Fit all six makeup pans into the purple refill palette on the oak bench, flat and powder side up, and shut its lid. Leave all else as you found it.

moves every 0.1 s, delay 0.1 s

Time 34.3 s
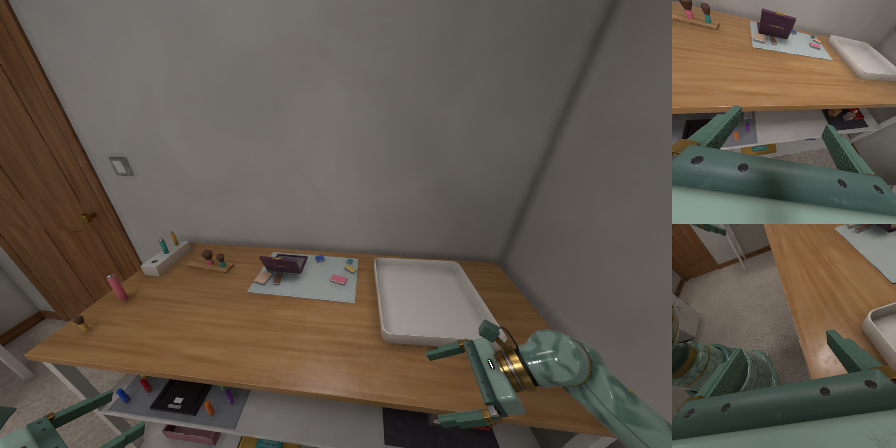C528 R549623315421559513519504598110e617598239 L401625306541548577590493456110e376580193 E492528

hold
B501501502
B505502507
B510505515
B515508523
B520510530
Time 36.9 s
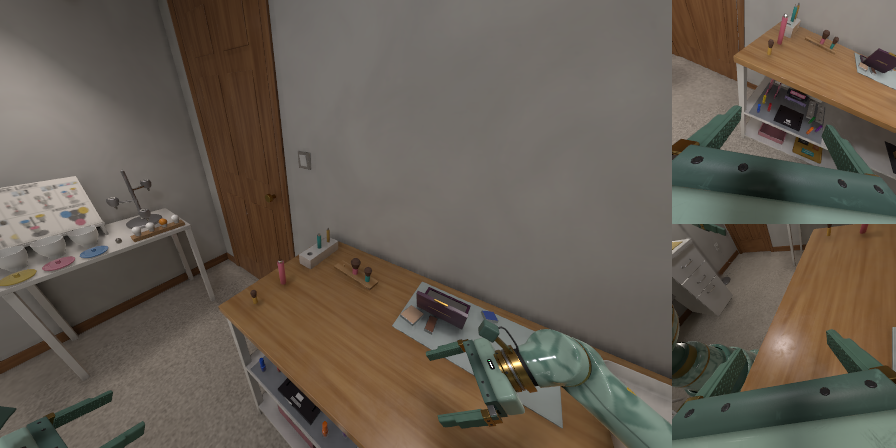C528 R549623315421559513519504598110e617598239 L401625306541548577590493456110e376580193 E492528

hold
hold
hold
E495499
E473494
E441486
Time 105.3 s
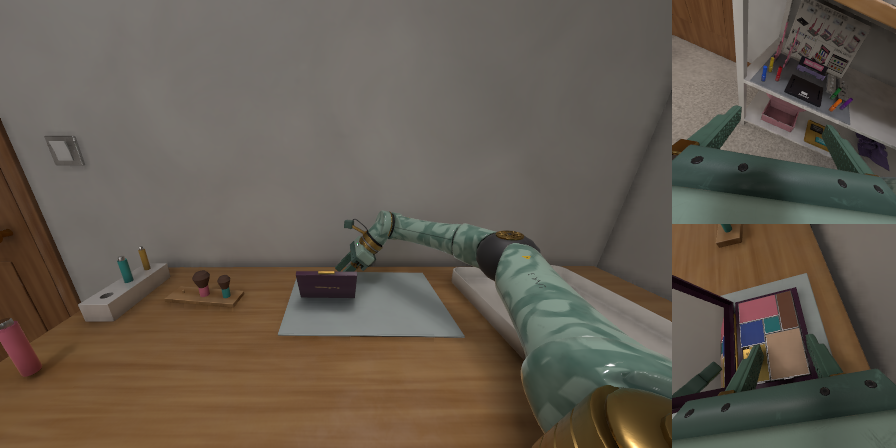C519 R501590403433574502503500600059e576544340 L396629207485548587598493521110e449575109 E454519

R493462490500500496496
R490455485500500494500e497479500
R489454481499500493500
R489459472499500494500
R489470462500500495500
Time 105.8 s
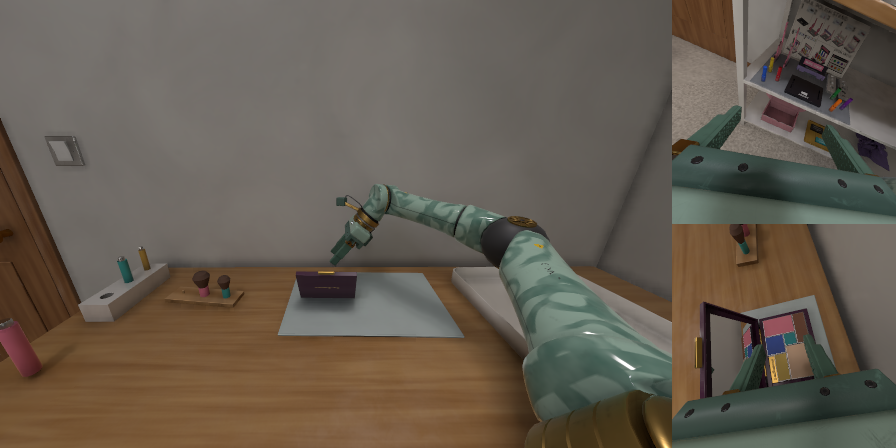C519 R497570397439579502503500600052e575536340 L396630207485548587598493521110e449575109 E454519

R492483456500500497500
R493493452499500499497
R494503454499499500497
R495512462
R497521483
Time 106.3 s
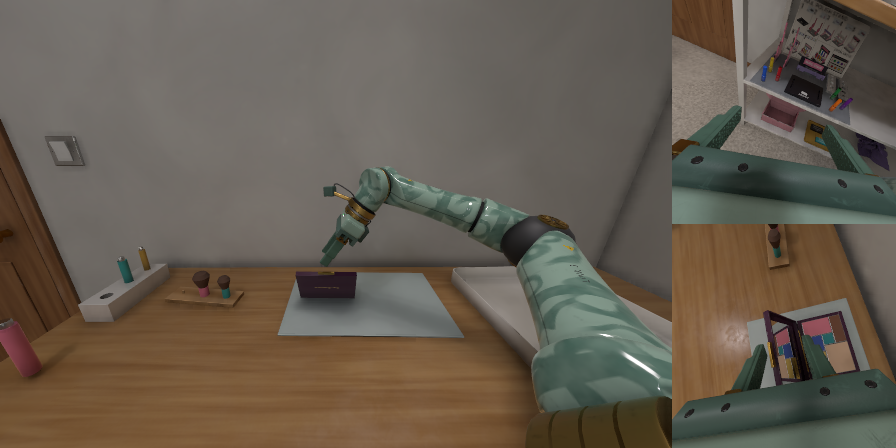C519 R493563375443582503504499600049e583536336 L396630207485548587598493521110e449575109 E454519

R499526503
R500523512
R501516510
R501508504
hold
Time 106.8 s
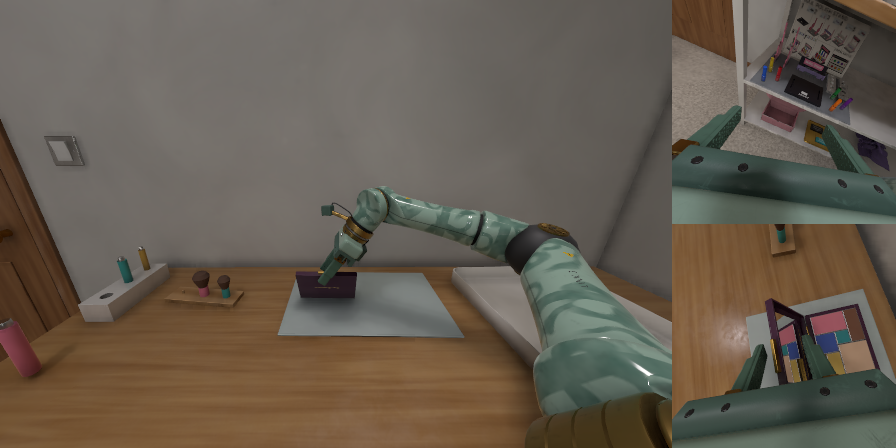C519 R492573374443582501503500600049e584539336 L396630207485548587598493521110e449575109 E454519

R500500500
hold
R500499501
R501498505
R501497510
R501493520
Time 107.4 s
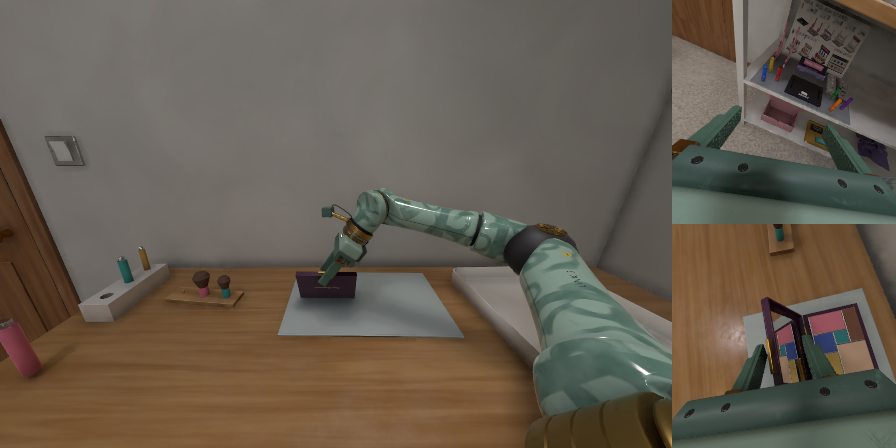C519 R492574376443582502503500600049e584539336 L396630207485548587598493521110e449575109 E454519

R501489529
R501490535e480488508
R501494539
R501501541501501500500
R501508540
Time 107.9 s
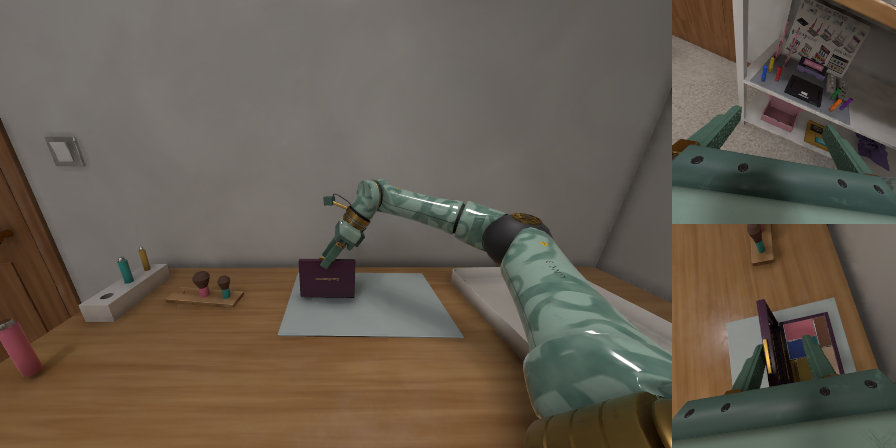C519 R492570391443582501503501600049e575535340 L396630207485548587598493521110e449576109 E454519

R501516538
R501522534
R501527529
R501530523
R501526515
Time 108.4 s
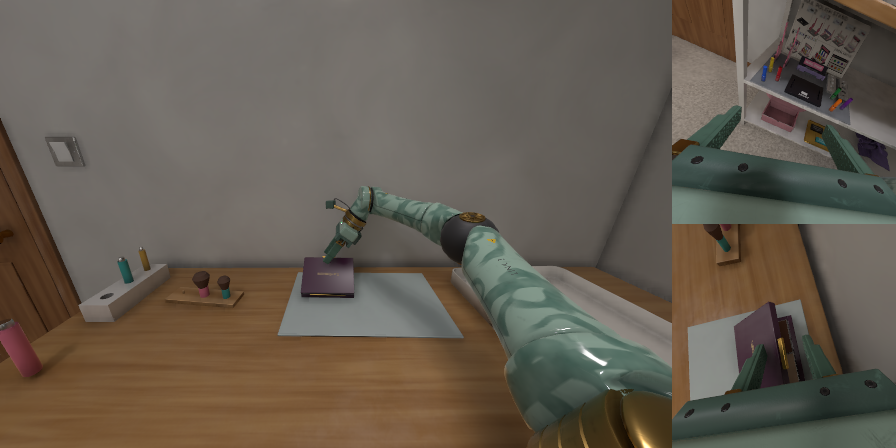C519 R493579410443582501503501600049e558538345 L396630207485548587598493521110e449576109 E454519

R501521508501500500500
R500514504
R501510503
R500505502
R500502500
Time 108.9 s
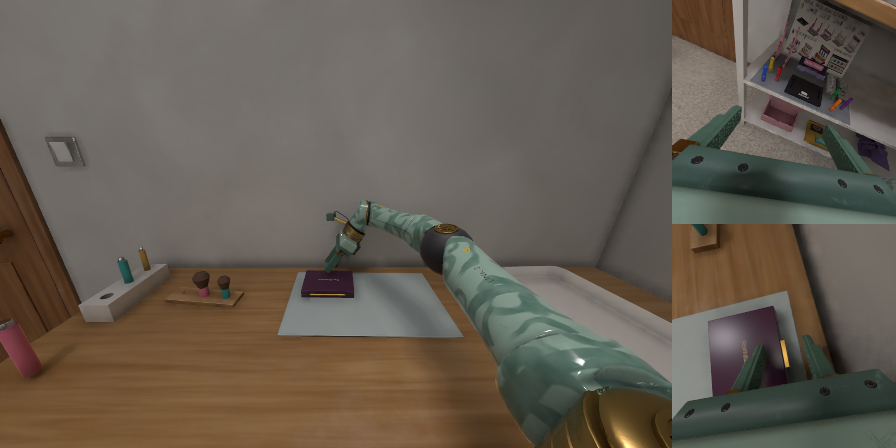C519 R493589414442582502503500600049e551543346 L396630207485548587598493521110e449576109 E454519

hold
hold
R500494500500500500509
R500487500500500500528
R501475497
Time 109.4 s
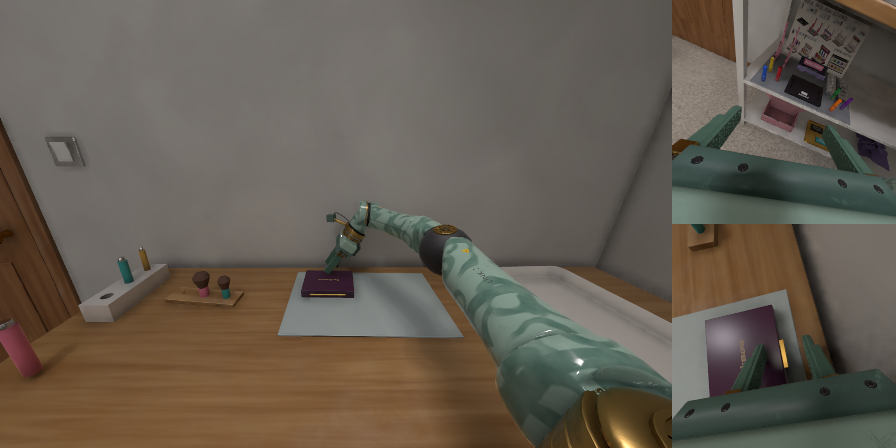C519 R493589414443582502503500600051e551543346 L396630207485548587598493521110e449576109 E454519

R504467492500500500513
R507464481
R511465471500500500510
R513467464
R514469461500500500507
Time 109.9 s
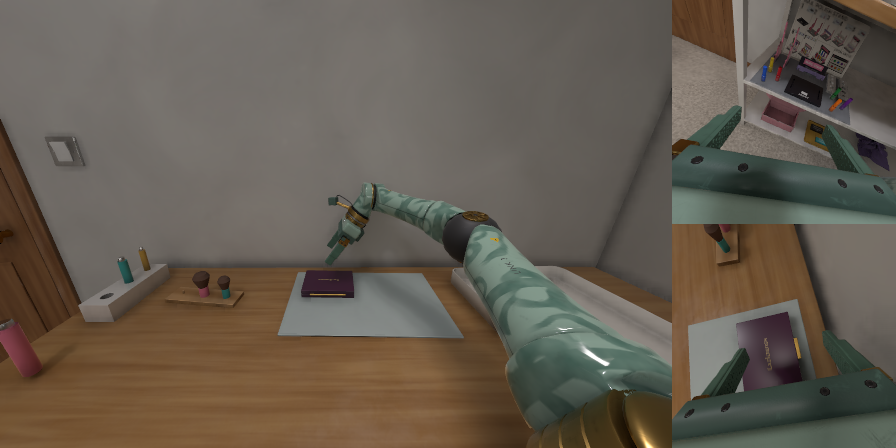C519 R495574407443582503503499600100e563536343 L396630207485548587598493521110e449576109 E454519

R513472463
R511475468499499500503
R508482477
R506489485
R503494492
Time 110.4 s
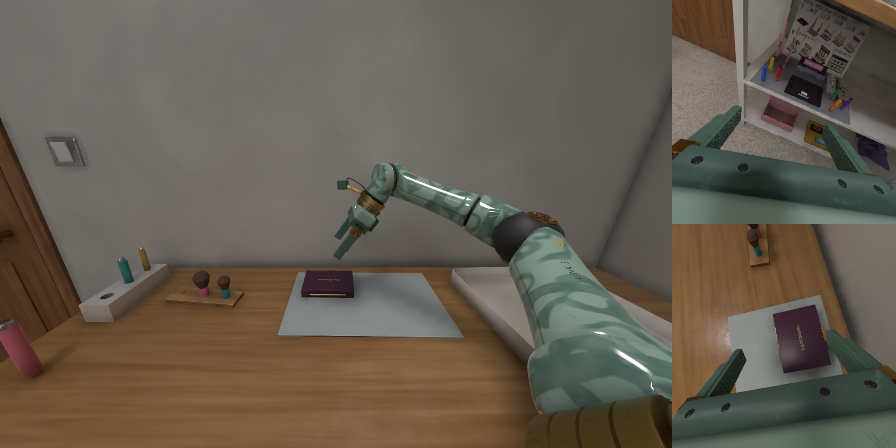C519 R501560391443582503503499600110e580535338 L396630207485548587598493521110e449576109 E454519

hold
hold
hold
R500500500
hold
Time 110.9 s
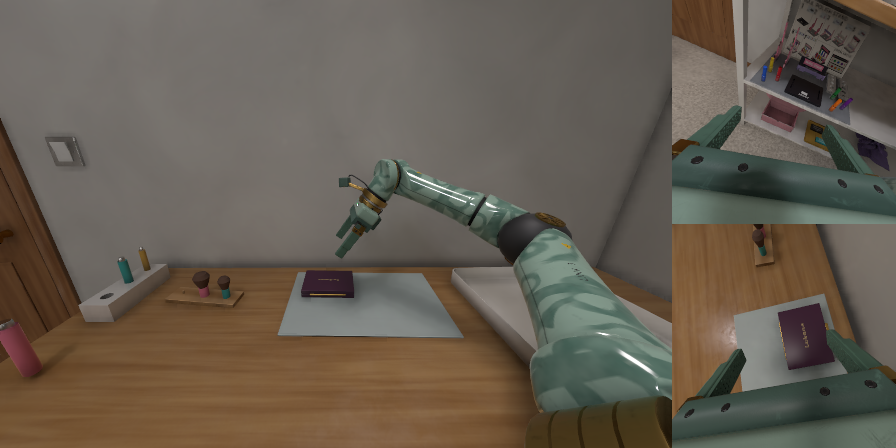C519 R502559389443582502503499600110e581535337 L396630207485548587598493521110e449576109 E454519

hold
hold
hold
hold
hold
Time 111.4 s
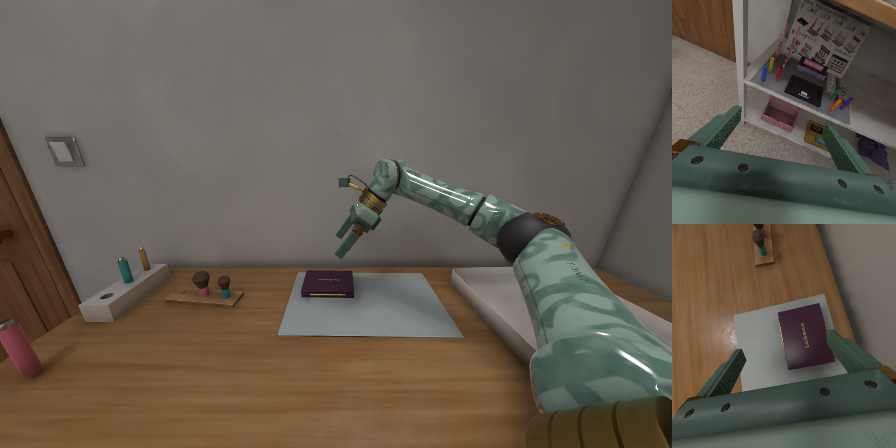C519 R502559389443582502503500600110e581535337 L396630207485548587598493521110e449576109 E454519

done
